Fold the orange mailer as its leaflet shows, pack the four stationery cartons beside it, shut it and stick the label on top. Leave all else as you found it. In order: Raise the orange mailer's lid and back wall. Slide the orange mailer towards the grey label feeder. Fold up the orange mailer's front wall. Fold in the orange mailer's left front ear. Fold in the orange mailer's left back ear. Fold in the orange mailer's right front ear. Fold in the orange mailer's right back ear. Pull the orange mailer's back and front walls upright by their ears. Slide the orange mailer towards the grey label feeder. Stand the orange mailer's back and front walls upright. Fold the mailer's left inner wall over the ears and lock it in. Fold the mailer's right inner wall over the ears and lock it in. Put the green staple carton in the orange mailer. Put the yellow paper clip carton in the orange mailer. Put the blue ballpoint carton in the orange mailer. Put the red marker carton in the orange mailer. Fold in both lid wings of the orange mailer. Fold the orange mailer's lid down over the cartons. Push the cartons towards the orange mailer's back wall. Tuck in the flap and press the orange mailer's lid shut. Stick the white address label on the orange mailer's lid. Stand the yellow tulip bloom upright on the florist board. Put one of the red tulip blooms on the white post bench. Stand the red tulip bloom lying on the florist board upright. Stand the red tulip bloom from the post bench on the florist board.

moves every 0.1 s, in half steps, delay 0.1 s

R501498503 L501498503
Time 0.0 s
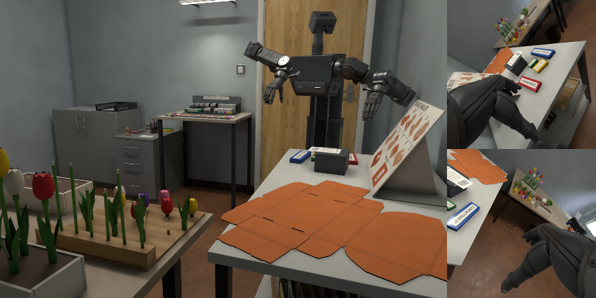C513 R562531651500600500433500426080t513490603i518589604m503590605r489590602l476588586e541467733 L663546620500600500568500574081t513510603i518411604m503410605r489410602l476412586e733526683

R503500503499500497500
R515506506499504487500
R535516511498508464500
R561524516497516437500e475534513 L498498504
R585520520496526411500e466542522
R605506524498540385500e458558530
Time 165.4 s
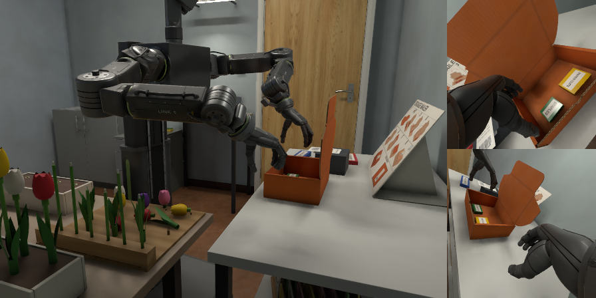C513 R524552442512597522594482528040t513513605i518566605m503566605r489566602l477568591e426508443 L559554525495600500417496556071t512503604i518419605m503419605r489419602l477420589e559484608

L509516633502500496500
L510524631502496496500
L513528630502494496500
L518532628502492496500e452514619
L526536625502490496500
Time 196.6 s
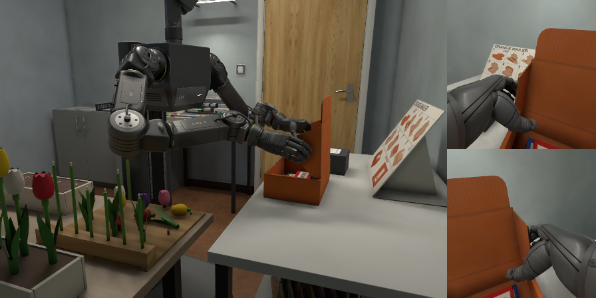C513 R552551475575560529550477417062t512507605i518584601m503579604r490572602l477573592e437532453 L572551524532559426405523477059t512493605i518421604m503423605r490428602l477427592e529551624

R494462434475436537500i500491503m500493501 L543464552542564510500i500509501m500505501
R496452435479438537500i500492502 L544454548543564512500
R498446436482444536500i499494501 L542450543540560513500i500502500
R504446441484450532500m500499500e542422490 L541450536536552512500i500497500m500501500
R520450450486458527500e558458502 L549452524528542510500
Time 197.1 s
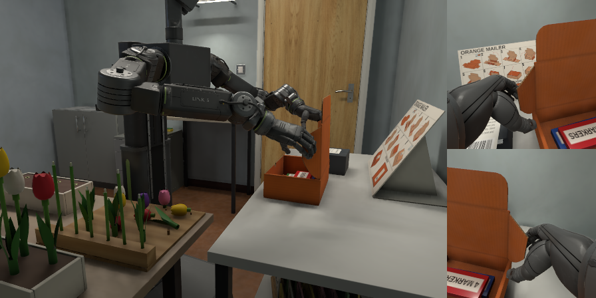C513 R550546462540581543586484451053t512506605i518573605m504572605r490572602l477573592e438504442 L580546534497581441405516527050t512493605i518433606m503428606r490428602l477426592e543527640

R535458461491470520500 L558458508520528509500
R552470471497490512500 L562472488512508507500i500498499e530468456
R554482487499502506500 L551482472505496504500
R538492517499498502500 L516492463502502501500
R517498547498486499500 L480498456501514498500
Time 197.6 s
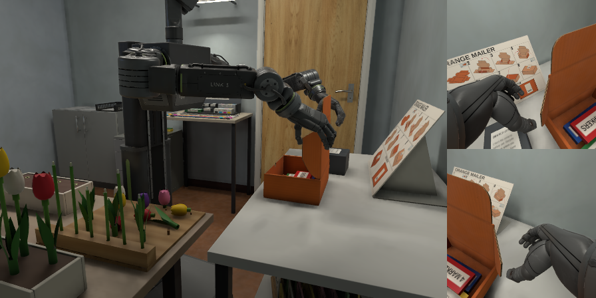C513 R557538453520588544594495468052t512506605i518571605m504572605r490572602l477573592e451498444 L592538535482588456411505545052t512493605i517429605m503428606r490428602l477426592e551515634

R503500563496472498500 L458500455502528496500
R501502566499466502500 L453502453502534501500
R506504562502468510500 L460504456505530509500
R511508555510474522500t502501500 L469508456507526523500
R517514547519478541500 L477514457515522541500t502500500e517486422
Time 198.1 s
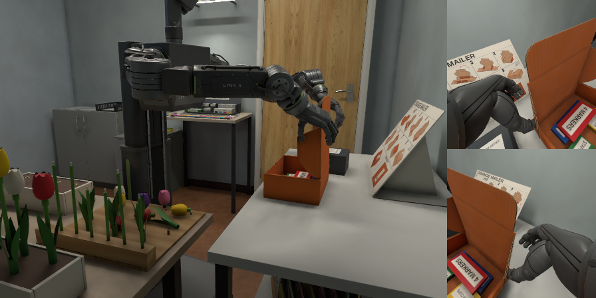C513 R560538463512589545598495483052t511506605i518571605m504572605r490572602l477573592e458500446 L586538526476588460419504559052t511493605i517428605m503428606r490428602l477426592e553516626

R516516538524480550500 L484516462519520552500e516478413
R510510526519486537500t503502500 L491510476514512539500
Lt503499500
Rt503503500 Lt503498500
L495496502500500500500
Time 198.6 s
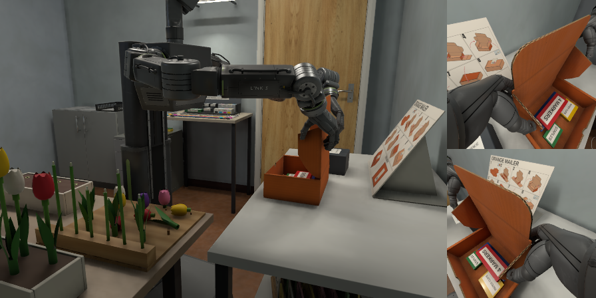C513 R562541471481580556597523500053t512506604i518571605m504572605r490572602l477573592e473500453 L582541518446580475432476569054t511495604i517428605m503428606r490428602l477426592e556513613

Rt503502500 Lt503498500
Lt504498500
R494502504497500497500t503502500 L493502501499500493500
R478508510487496479500t503502500 L477506507493504475500t504498501
R461514518478494462500 L460514515488508458500
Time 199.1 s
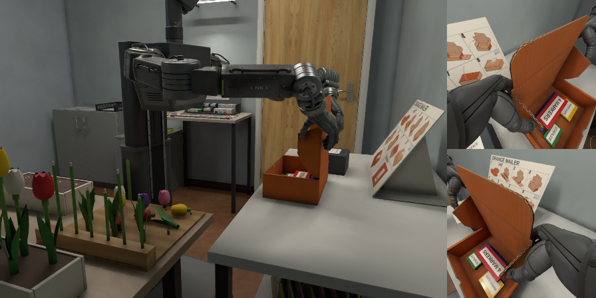C513 R562541472481581556597523500052t512507604i518572605m504572605r490572602l477573592e473500453 L581541519447581475432477569053t513494604i517428605m503428606r490428602l477426592e556513613

R453522523470490450500e409512458 L451522518485512445500t502497501
R451528527469488447500t501502501 L449528517485514441500t501497500
R458536525468484453500 L454536515487516444500t500499500
R464542523469484460500 L460542511494516449500t499497500i500503501m500502500r500506500l500505500
R470546519472486468500t500503500 L466546509497514457500t499492499i500506500m500503499l500506500
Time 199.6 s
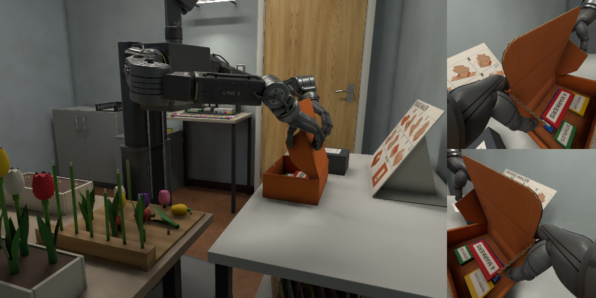C513 R554546475507593537599490506053t514507605i518572605m504572605r490572602l477573592e455502445 L573546522478593469435510576053t515494605i517427605m503428606r490428602l477426592e552518626

R475548517475488473500t500501500 L471548507499514462500t499490499i500507500
R481548513475488478500t499505500i500496500m500499500r500494500l500495500 L475550507501512468500m500502500r500502500l500502500
R484540506479490482500t499511499i500494500m500497499 L482550505503514473500t502496500i500503500r500502500
R487520490487494490500t500517499i500492500m500496499 L491544505504528482500t502499500i500502500m500500501
R484498478t502513499 L502538505503538493500t502500500i500501500m500499500e510474507
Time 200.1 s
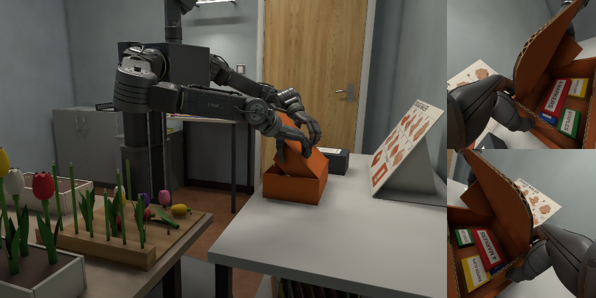C513 R549556478524595519594473519051t513507605i518571605m504571605r490568602l477569592e447507444 L568555523502595469449528581046t512490604i517431605m503432605r490434602l477433592e548524631

R471482483t503508499i499493500m500496500r500496500l500496500 L507532505503542499500i500501501
R454474500t501497500i500501500m500499501r500497500l500497500 L508528506503538503500t499499501
R436472516t499489501i500507501m500504501r500507500l500504500 L507522505506532507500t499500500r500497500l500498500
R431474533500502500500i500508500r500508500 L507518505510528511500t499502500i500499500m500498500r500493500l501496500
R443480556498508499500t499494500i500505500l500504500 L505516502515524515500
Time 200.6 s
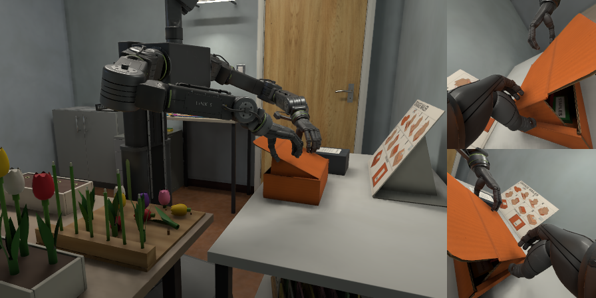C513 R543554476525595517593471521038t514515604i517565605m504567605r490564602l477566592e439505443 L568561524497595470472528592049t513491605i517429605m503431605r490435602l477433592e551518632

R463484584496516498500l500503500 L504512502515518515500m500498500l500497500
R488486617493526497500e538546512 L504508502512512512500i500501500m500498501l499497500
R504486624493532495500e570560520 L502506501
R509486589497526492500e562546518 Lm500497501
R505490544e536524513
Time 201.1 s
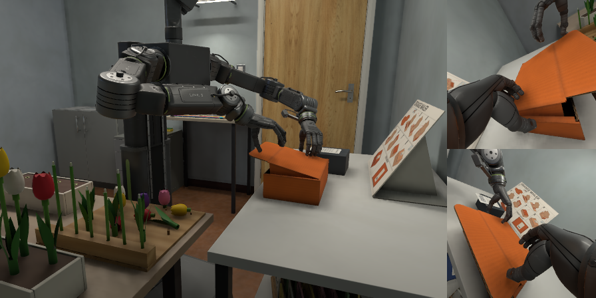C513 R534550492527596511595471512052t512507605i517571605m504571605r490572602l477573592e439510444 L569563525484596479484518597051t513493604i517428605m503430604r490428602l477427592e553516627

Rl500501500
hold
R498500499 Lm500498501
Rl500499500
hold
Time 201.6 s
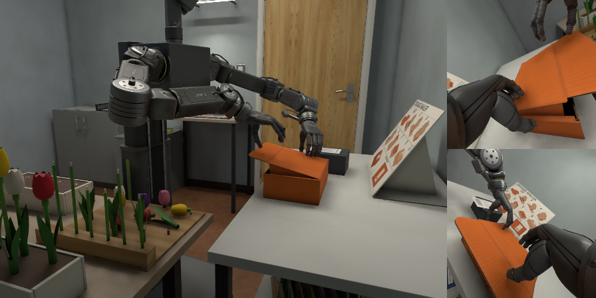C513 R535549500531595508595468503052t512507604i517571605m504571605r490572602l477574592e443513445 L569564525484597480485518597052t513493604i517429605m503428605r490428602l476426592e553516627

R499500497 Lm500498502
hold
hold
Lm499498501
hold
hold
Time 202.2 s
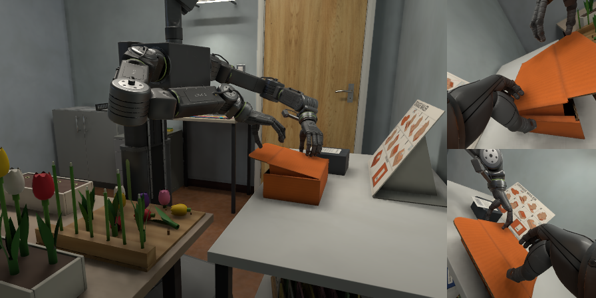C513 R535549500531595508595468504052t512507604i517571605m504571605r490572602l477573592e443513445 L569563525484597480485518597052t513493604i517429605m503428606r490428602l476426592e553516627

R505514537511498496500t500496500i500504500m500504500r500504500l500502499 L498504504t500496500i500504500m500504500r500504500l500503500
R512528571518496493500t500491500i500510500m500510500r500510500l500507498 L499502506t500490500i500509500m500510500r500510500l500509500
R521534581522494490500t500486500i500513500m500515500r500514500l500511496 L507486505t500488500i500512500m500513500r500512500l500511500
R525530568519494491500t500486499i500513499m500514500r500513500l500510495 L519470495502494501500t500490500i500505500m500513499r500505500l500509499
R519528541512494492500t501490498r500509500l499508496 L556466457507466510500t500497500i500505500m500505499r500505500l500503500e516478448
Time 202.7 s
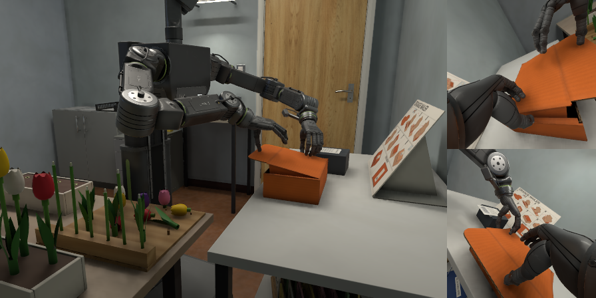C513 R538553511535592518593464503075t512496605i518584606m503583606r490584602l477582589e447520448 L570563525483597480484517597033t513483605i517439605m503438606r490438602l476436592e553516627

R511528520506494492500t501494498 L591472413509438519500t500501500i500501500m500501500l500502500e522476396
R506530507503494493500t502496499 L600488378508424527500t500496499i500505499m500502499e515484356
R504528502501494494500 L586502363501426533500t500499500i500502500m500502500e498500342
R501522503501492492500 L551528378487446536500t500495499i500503499e483522361
R499516506500490489500t500502501 L520550404477468533500t501490498i500505499m500503500e468546390
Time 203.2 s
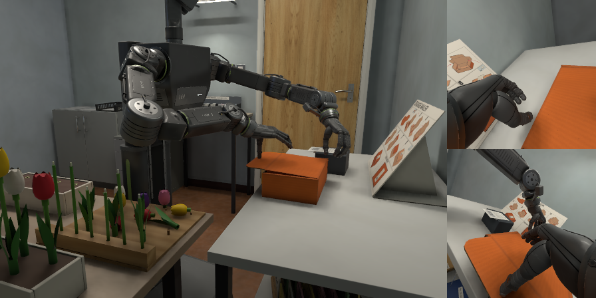C513 R541560515538590523591460506080t514486602i518589604m503589606r490590602l476588586e448526452 L587559504475593475443506582025t513479604i517443605m503442605r490442602l476439592e556512606

R499512508501486487500 L498562440480484522500t500501500i500499500m501500500
R499510508502482486500t499503501 L486558468t500503501m500499500
R496512509503478484500t500504501 L480540487
R493514510505474478500t499505502 L479522497
R489520510508468473500t499506502 L484508502498500499500
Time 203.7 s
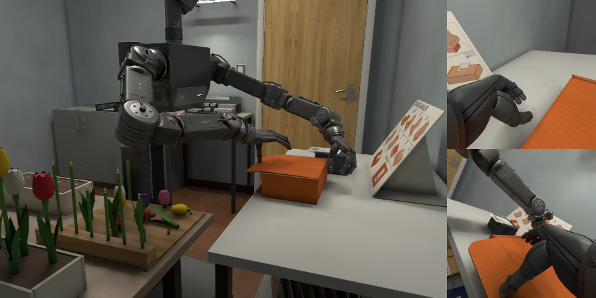C513 R541562516543585530585451516080t513486602i518589604m503589606r490590602l476588586e445528452 L586570492466587463434506575024t513479604i517442605m503442605r490442602l476439592e550520591

R487526510510464467500t500506502
R486534507510464467500t500507502
R487540505511466470500
R488544501511476474500
R492544499510488478500t495501500
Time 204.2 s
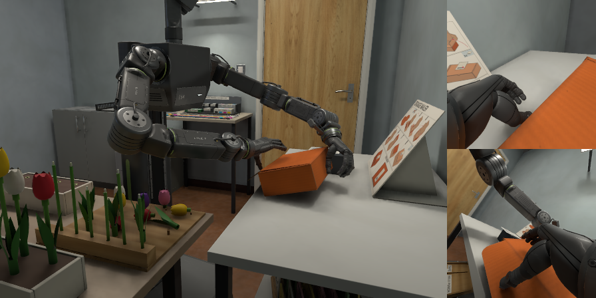C513 R538567518550572548567433532080t517492604i518589604m503589606r490590602l476588586e440532454 L585571492467586462434507575024t513478604i517442605m503442605r490442602l476439592e550521592

R497526497508498482500 Lt499502500
R500500496505504485500t492499499
R504472495505508489500t493499499
R511454494503512493500t493500499 Lt500502500
R520446489502522496500t493501499
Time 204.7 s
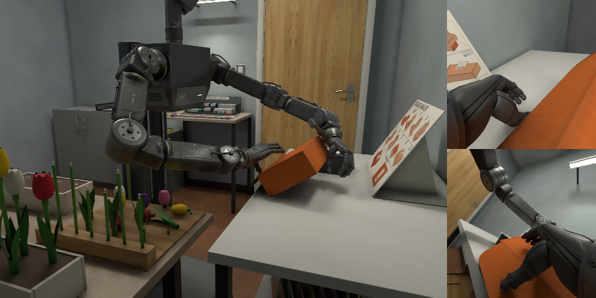C513 R538570518557564552559424529080t515491603i518589604m503589606r490590602l476588586e435540459 L585571492466586462434507575024t512479604i517442605m503442605r490442602l476439592e550521592

R529444484499532502500
R541444481495538511500t495503500
R548448480493540521500t498504501
R553460480492538527500
R553472480493534532500t497505501
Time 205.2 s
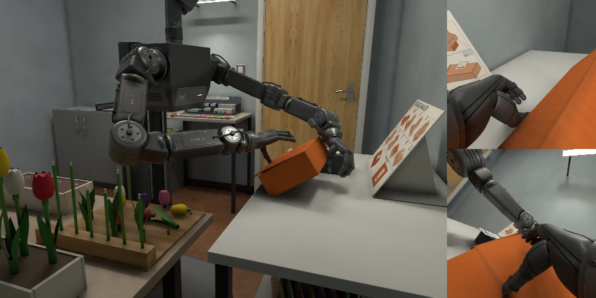C513 R546557513563570534570430514080t512488602i518589604m503589606r490590602l476588586e436541460 L585571492466586462434507575024t511478604i517442605m503442605r490442602l476439592e550521592

R552484481495526531500t496508501
R547490483496520524500e567472492 Lt504505501
R533494489498512514500t491512502e545480496 Lt506508501
Rt490514504
Rt488517505 Lt507511502
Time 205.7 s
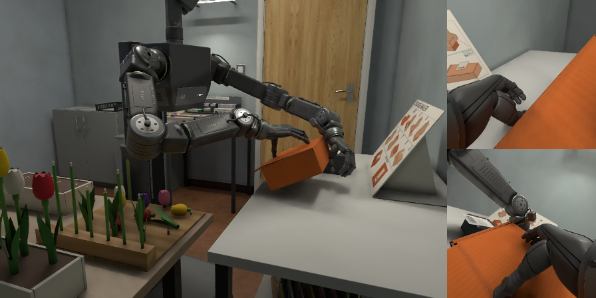C513 R554556509552582523584446502080t520479599i518589604m503589606r490590602l476588586e448537458 L586570493465586463435506576019t508473603i517442605m503442605r490442602l476439592e550521591

Rt487519506 Lt508513502
Rt485522506 Lt509514502
Rt484524507 Lt510514501
Rt485525507 Lt511515501
Rt486527508 Lt512515501
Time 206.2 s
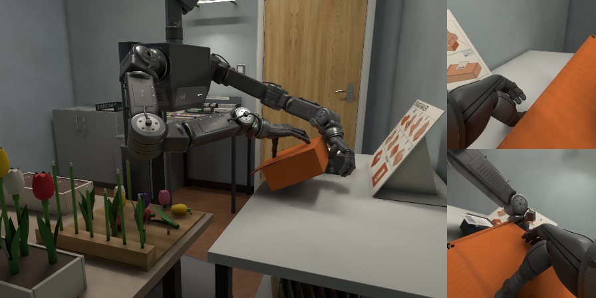C513 R554555509551583523585447501080t517476597i518589604m503589606r490590602l476588586e449536458 L586570493465586463435506576021t508475604i517442605m503442605r490442602l476439592e550521591

Rt498510503 Lt505506500
R500502500t502503501 Lt504503500
Rt504500500 Lt502501500
R495506502t505498500r499500499 L500498500t502500500
R491510505t506497500r498500499 Lt501499501
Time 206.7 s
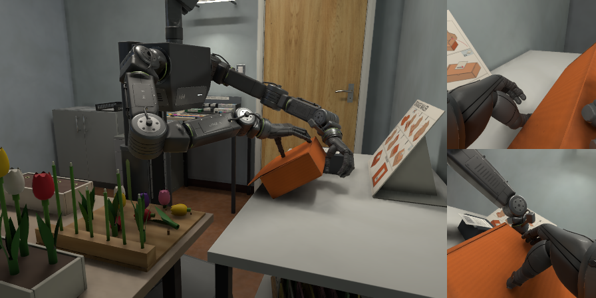C513 R556555509553582522584446502080t506497604i518589604m503589606r491590602l476588586e449536459 L585571493466586463434507575030t516485605i517442605m503442605r490442602l476439592e550521592

R487512505t505496500 L504496502t500498501
R485512504t504497499 L504496502
R485512504t503497499 L505496502t498497500
R487510505t502497499r501500501 L504498502
Lt498498499
